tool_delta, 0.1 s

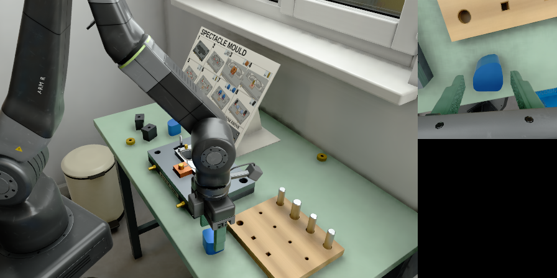R 6 573 499, 0 100 0, 40 0 -92, 61. Camera 611, 0 56 83, 100 0 0

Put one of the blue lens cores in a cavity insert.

R500500505500500500500
